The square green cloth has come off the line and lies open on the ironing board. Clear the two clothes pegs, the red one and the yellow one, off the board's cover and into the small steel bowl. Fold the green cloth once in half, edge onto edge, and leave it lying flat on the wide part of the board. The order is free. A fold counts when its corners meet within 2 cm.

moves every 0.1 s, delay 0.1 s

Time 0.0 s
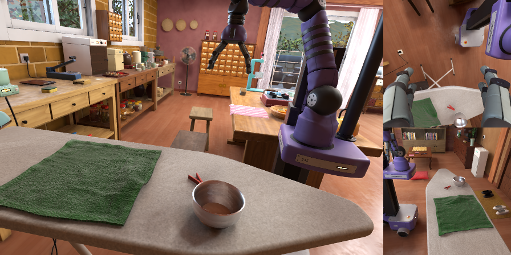C521 R537520456500600500595500468126t518426647i518574647m482574647r482426647e615460485

hold
R499501497500502501500t500506500i500494500m500494500r500506500
R498503493500505501500t500512500i500489500m500489500r500511500
R497507484499510503500t500511500i500489500m500489500r500511500
R494512475499516505500t500509499i500489499m500489499r500511499
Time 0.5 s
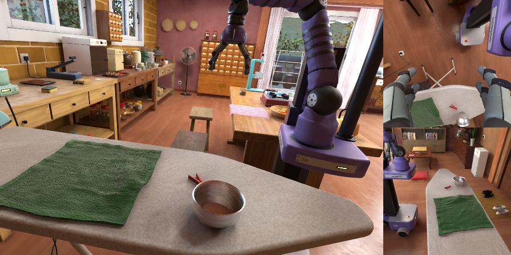C521 R536521454499600500593501463114t518435647i518565647m482565647r482435647e615459484

R492515468500521507500t500506500i500489500m500489500r500511500
R491517463499524508500t500505500i500489500m500489500r500511500
R491518461499525508500t500506500i500488500m500488500r500512500
R490518462499525508500t500507500i500489500m500489500r500511500
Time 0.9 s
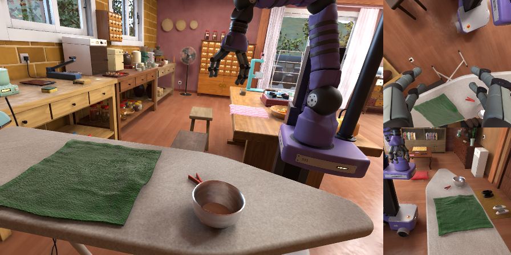C521 R532528439488599501575510435093t518443647i518552647m482552647r482448647e616455472

R490518461499525508500t500508500i500489500m500489500r500511500
R491517463498524508500t500508500i500488500m500488500r500512500e489499478
R491517463498524509500t500508500i500488500m500488500r500512500e477504498
R490518462499525509500t500509500i500488500m500488500r500512500e466509504
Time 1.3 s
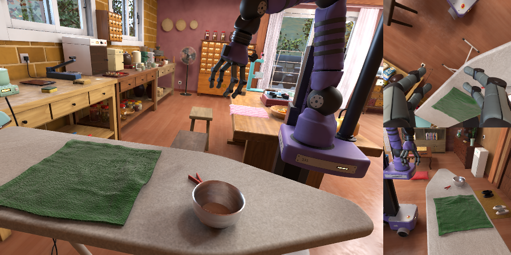C521 R527537421476597507539517410067t518454647i518537647m482537647r482463647e610452457

R489519460499526508500t500509500i500488500m500488500r500512500e459512499
R490518459498526508500t500511500i500495500m500495500r500505500e459513488
R490518460498526508500t500512500i500494500m500494500r500506500e462513478
R491518460499525509500t500512500
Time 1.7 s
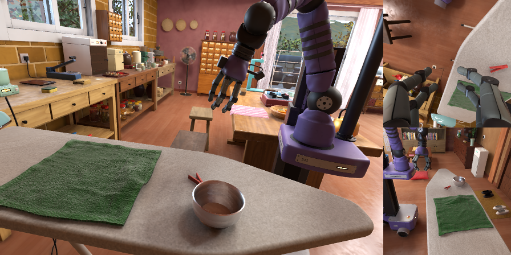C521 R523545406470594516505518402047t518465647i518528647m482528647r482472647e596457455

R490518460499525509500t500503499i500492498m500492498r500508498
R491518460499526508500t500514496i500477492m500477492r500523492
R491519460499526508500t500501500i500498500m500498500r500502500e463527464
R490519459498525509500t500511498i500490497m500490497r500510497e462533465
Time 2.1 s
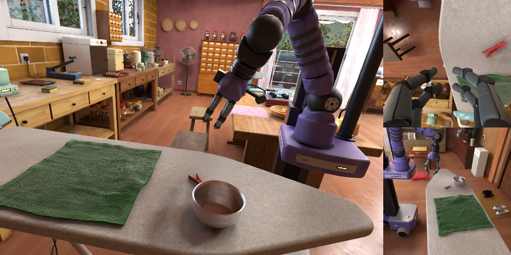C521 R518553388467590528464515408019t518478645i518513643m482513643r482487643e580465440

R489518461498525509500t500497502i500512504m500512504r500488504e465537463
R490518461499525508500e469541460
R491518462499524508500e475543459
R491517466499522508500e482542461
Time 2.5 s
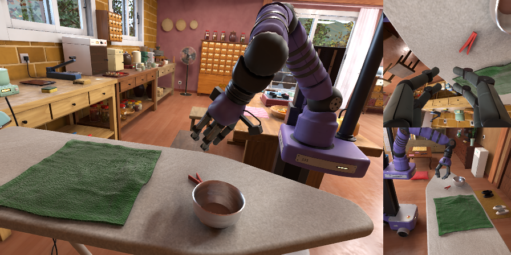C521 R513561371469587539431507428028t518477646i518521646m482521646r482479646e564481424

R492513473499518506500
R495508482499512504500
R498504491499506503500
hold
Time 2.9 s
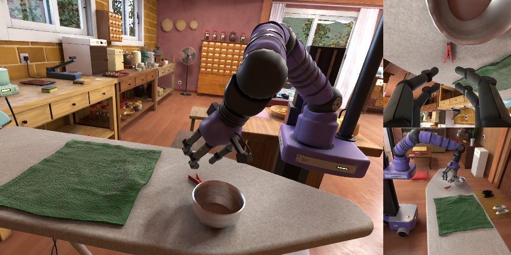C521 R510566361472585545415501447031t518476647i518524647m482524647r482476647e559496409

hold
R500499500
hold
R500502500
R499507501
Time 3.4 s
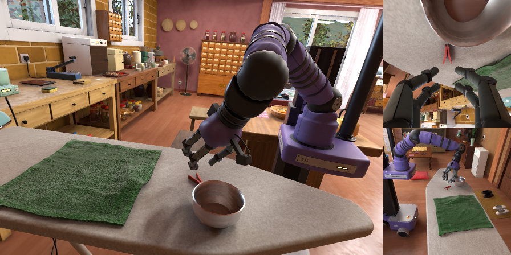C521 R510566360472585545415500447031t518476647i518524647m482524647r482476647e559497408

R498513501
R498518501500501500500
R499520501
R500518500e491514501
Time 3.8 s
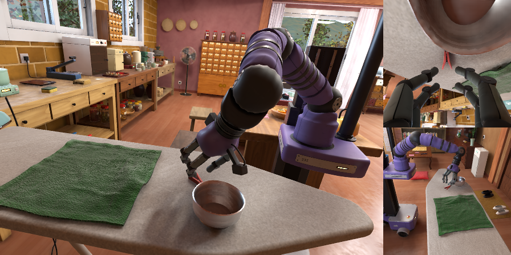C521 R509573361472585545415500448031t518476647i518524647m482524647r482476647e558499408

R500514500e491514502
R500512501
R500507501500500500500
R500503500
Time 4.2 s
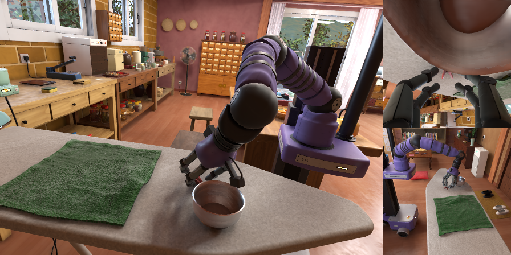C521 R510579361472585545415500448031t518476647i518523647m482524647r482476647e555504408

hold
Ri500501500
hold
R500499500
R500494500
R500485500
R501476500
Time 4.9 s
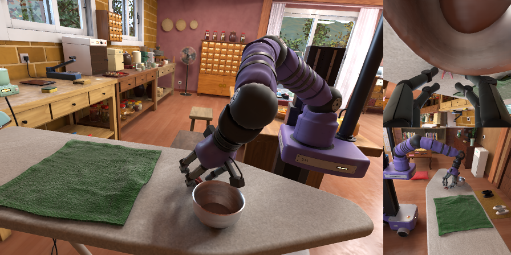C521 R509578361473585545415500448032t518476647i518524646m482524647r482476647e555504408

R501476499500499500500
R501482499
R501489499
hold
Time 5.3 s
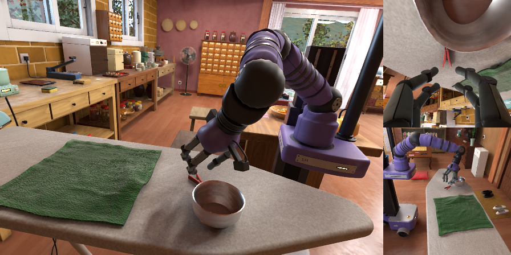C521 R510569360472585545415500447032t518476647i518524646m482524647r482476647e557500409

hold
hold
R500504501
R500508501
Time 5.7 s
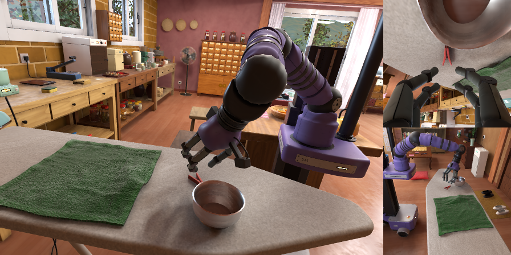C521 R510568360472585545415500447032t518476647i518524646m482524647r482476647e557500409

R499514501
R499517500500501500500
R500517500
R500514500
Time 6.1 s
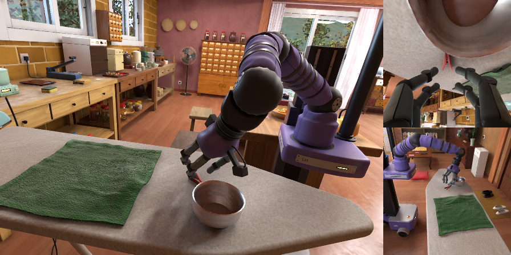C521 R510573361472585545415500448032t518476647i518524646m482524647r482476647e556502408

R500511500
R500509500
hold
hold
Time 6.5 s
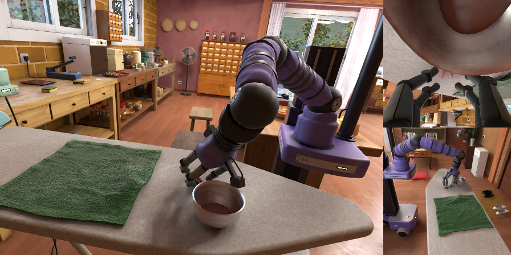C521 R510579360472585545415500448032t518476647i518524646m482524647r482476647e555505408

R500496500
R500490500
R500480500
R500475500500499500500
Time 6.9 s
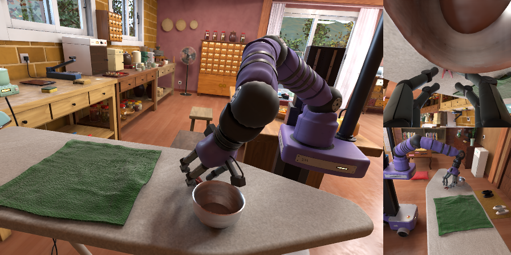C521 R510576360472585545415500448032t518476647i518524646m482524647r482476647e555503408

R501479500
R500486500
R500493500
hold
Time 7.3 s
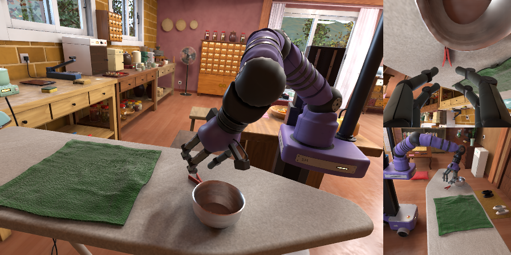C521 R510568360472585545415500447032t518476647i518524646m482524647r482476647e557500409

hold
hold
R500504501
R500508501
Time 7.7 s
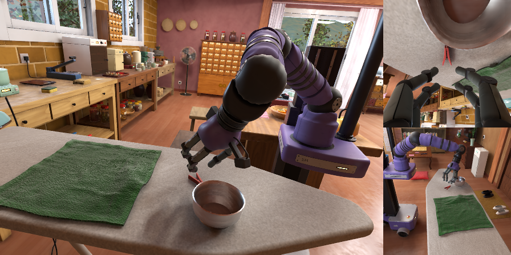C521 R510568360472585545415500447032t518476647i518524646m482524647r482476647e557500409

R499513501
R500517500500501500500
R500517500
R500515500
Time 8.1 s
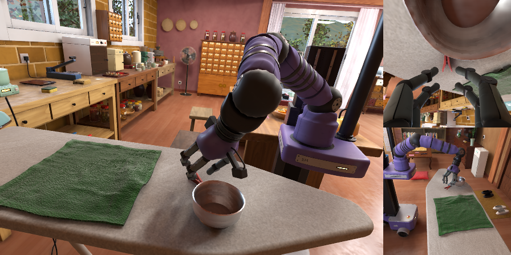C521 R510574361473585545415500448032t518476647i518524646m482524647r482476647e555502408

R500512501
R500508501
R500504500
hold
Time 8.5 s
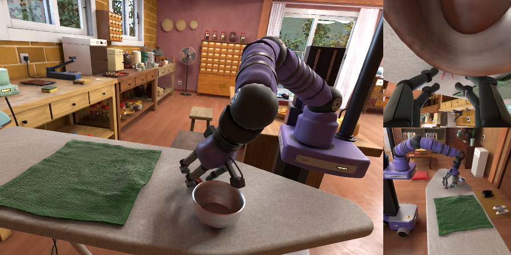C521 R510579361472585545415500448032t518476647i518524646m482524647r482476647e554505408

hold
R500496500
R500490500
R500480500
R501474500500499500500
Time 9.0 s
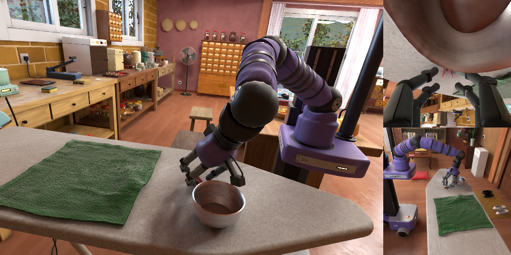C521 R510577361472585545415500448032t518476647i518524646m482524647r482476647e555504408

R501479499
R500486499500499500500
R500493500
hold
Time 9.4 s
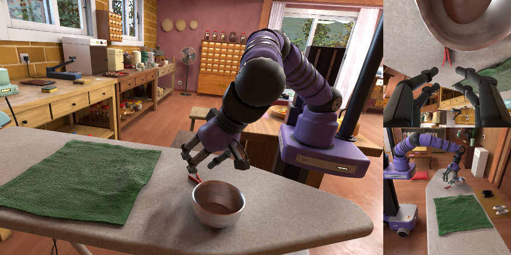C521 R510568360472585545415500447032t518476647i518524646m482524647r482476647e556500409

hold
hold
R500504500
R500508500
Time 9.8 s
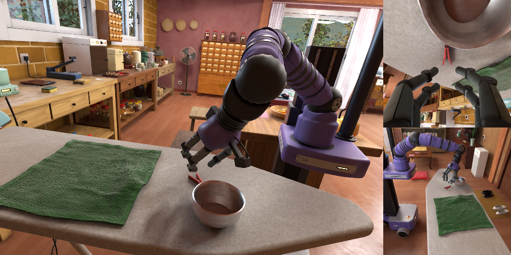C521 R510568360472585545415500447032t518476647i518524646m482524647r482476647e557500409

R500514500500501500500
R500517500
R500517500
R500514501
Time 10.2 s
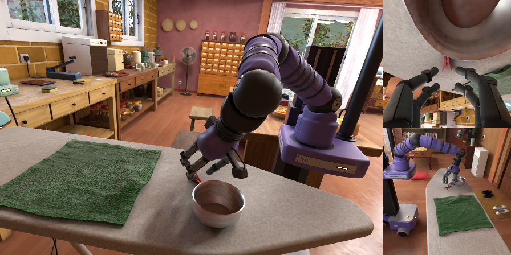C521 R510574360472585545415500447032t518476647i518524646m482524647r482476647e555502409

R500511501
R500508500
R500505500
hold
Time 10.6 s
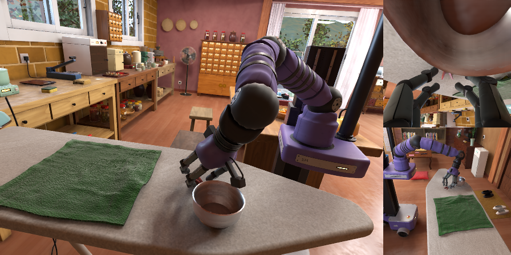C521 R510579360472585545415500447032t518476647i518524646m482524647r482476647e554505408

hold
Rt500505500i500495500m500495500r500505500
hold
Rt500505500m500494500r500506500
Rt500505500i500495500m500494500r500506500
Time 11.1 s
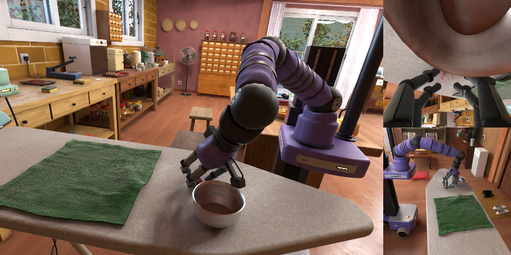C521 R510579361472585545415500447025t518480647i518521646m482520647r482480647e554505408

Rt500505500i500495500m500494500r500506500
Rt500505500m500494500r500506500
Rt500505500i500495500m500494500r500506500
Rt500506500i500495500m500494500r500506500
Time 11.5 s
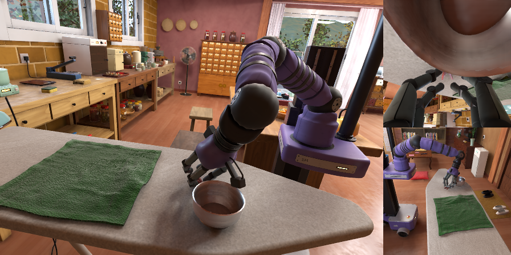C521 R510579361472585545415500447016t518485647i518517646m482513647r482487647e554505408

Rt500506500i500495500m500494500r500506500
Rt500501500i500500499m500494500r500506500
Rt500504498i500496498m500497498r500503498
Rt501507496i500491496m500493496r500507496
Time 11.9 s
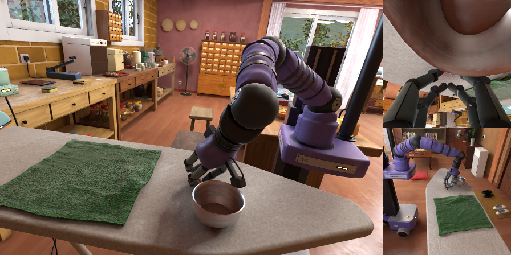C521 R510579361472585545415500447013t518487648i518516647m482507647r482493647e554505408

Rt501510496i500485495m500489494r500511494
Rm500489494r500511494
Ri500485495
Rt500509496i500486495
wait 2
R500495500
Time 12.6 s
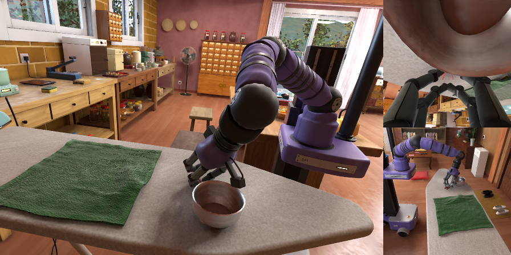C521 R510579361472585545415500447010t518488647i518515646m482506645r482494645e554505408

R500488500
R500475500t500507497i500490496m500494497r500506497
R501466499t500504499i500493498m500497499r500503499
R503465491499496499500
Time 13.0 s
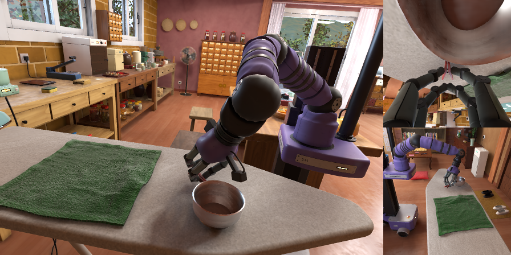C521 R510573361472585545415500447010t518488647i518515646m482506645r482494645e555502409

R506470480497490497500
R509483468494485495500
R511494459493481493500
R512501458494483494500
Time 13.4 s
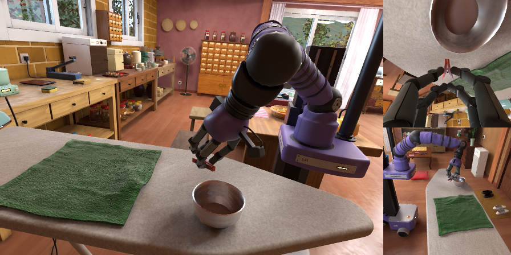C521 R512561352471588536423500436011t518487647i518515647m482506646r482494646e558498407

R510503464495488496500
R507504475497493498500
R504503485499497499500
R502502493
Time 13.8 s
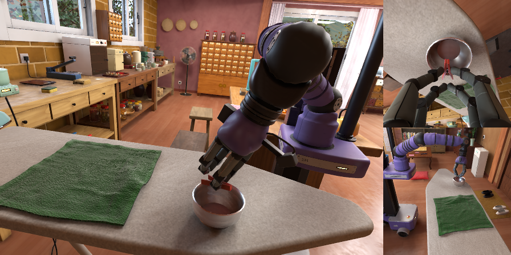C521 R516562336471593524437500422011t518487647i518515647m482506646r482494646e560502400

hold
hold
hold
hold
R500503500
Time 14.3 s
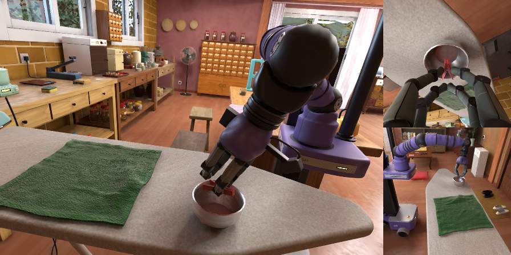C521 R517563334471593524437500422011t518487647i518515647m482506646r482494646e561503398

R500507500
R500512501
R499515501
R500517501
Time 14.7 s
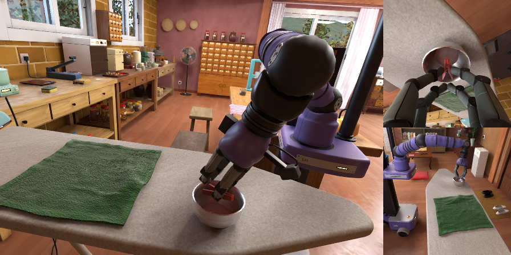C521 R516568334471593524437500422011t518487647i518515647m482506646r482494646e560505398

R500517501
R500513500
R500509500t500504498i501495498m500497499r500503499
R501505500t500501500i500498500m500499500r500501500
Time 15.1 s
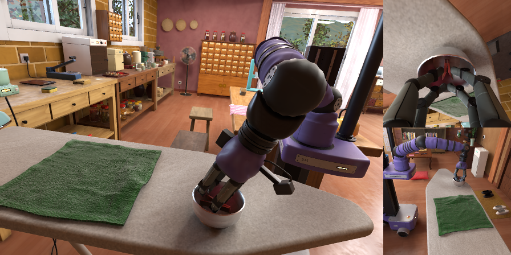C521 R516573334471593524437500422011t518487647i518515647m482506646r482494646e559507399

Rt500499500i500501500m500501500r500499500
Rt500499500i500501500m500501500r500499500
R500499500t500498500i500502500m500502500r500498500
Rt500497500i500503500m500503500r500497500
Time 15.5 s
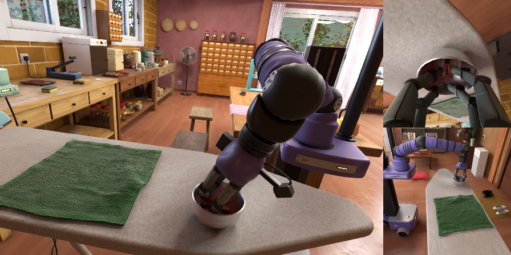C521 R517574334471593524437500422014t518486647i518516647m482508646r482492646e558508399

Rt500495500i500505500m500507500r500493500
Rt500497499m500508500r500492500
Rt500499499
Rm500504501r500496501
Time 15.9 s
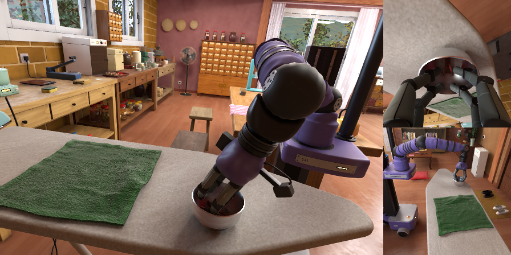C521 R517574334471593524437500422022t518482647i518520647m482514646r482486646e558508399

hold
hold
R500495500
R500488500
R500476500i500499500
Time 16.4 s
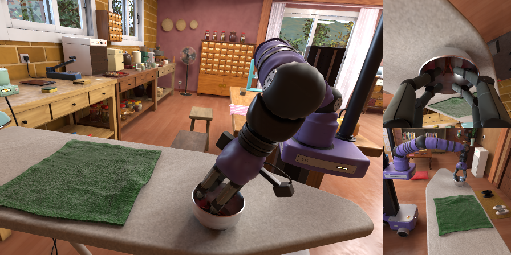C521 R516573334471593524437500422023t518482646i518521647m482517647r482483647e559507399

R497468502500499500500t500497500i500501500m500504500r500496500
R485470507500494501500t500491500i500507500m500509500r500491500
R471479513500490501500t500486500i500513500m500514500r500486500
R462493516500487502500t500484500i500517500m500517500r500483500
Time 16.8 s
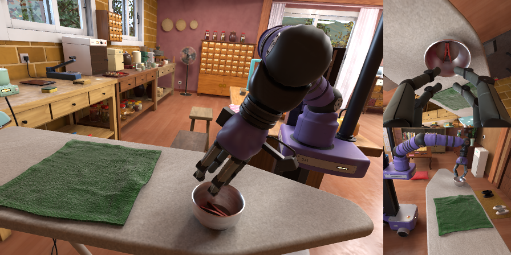C521 R514562335470593523441500420027t518479647i518522647m482520647r482480647e560503400

R458506518501485502500t500483500i500518500m500519500r500481500e489501518
R457512518501485502500t500483500i500519500m500519500r500481500
R456512518501485502500t500482500i500519500m500519500r500481500
R456512519500484502500t500482500i500519499m500519499r500481499
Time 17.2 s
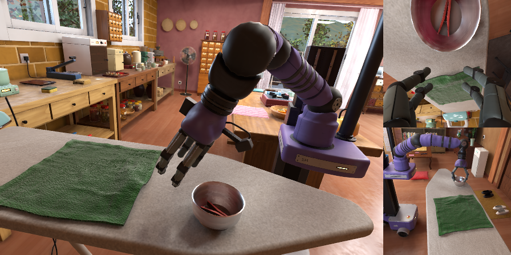C521 R496562343463592516459500409069t518458647i518543647m482541647r482459647e555503407

R457512519500485502500t500485500i500515499m500516499r500484499
R461510517501486502500i500509499
R467509513501488502500
R477506510500492502500i500501500m500502500r500498500
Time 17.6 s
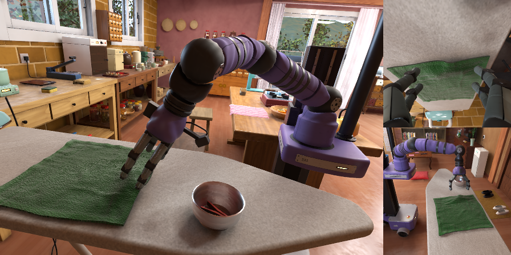C521 R477567351458591508481500402107t518439647i518562647m482561647r482439646e550509414

R486503506500495501500
R494501503
hold
hold
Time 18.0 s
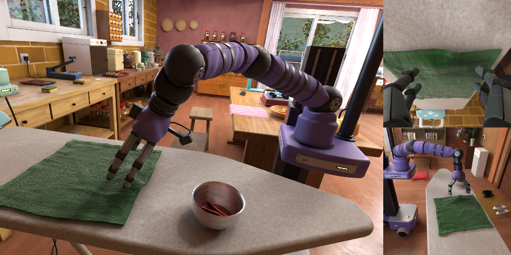C521 R470569354457590505490500401110t518438647i518563647m482563646r482437646e548512416

R500499500
R500500500
R500506501
R500512501
R500516501
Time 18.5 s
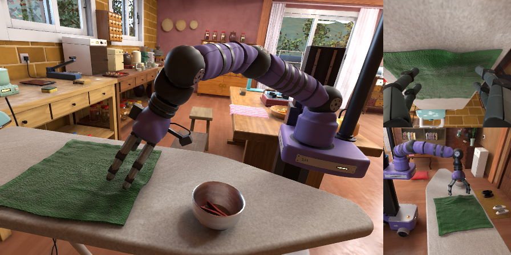C521 R470570354456590505489500401110t518438647i518563647m482563646r482437646e548512417

R500518501500499500500
R500516501
R500512500
R497505500500500501500
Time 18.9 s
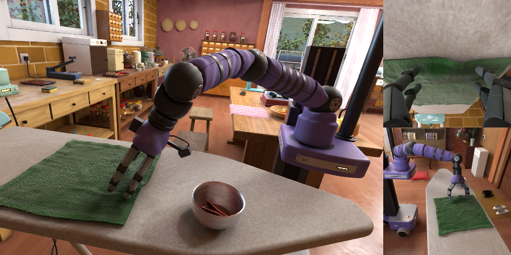C521 R469578354456590505490500400110t518438647i518563647m482563646r482437646e546515418

R494501501500500502500
R489501502500500503500
R484501502500500505500
R482501501501500506500t500499500
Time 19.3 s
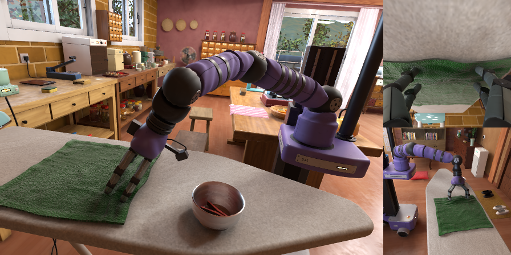C521 R467579355454589505490500400110t518437647i518563647m482563646r482437646e546516418

R482500502501500506500
R481501502500500506500
R480501503500500507500
R481501502501500507500
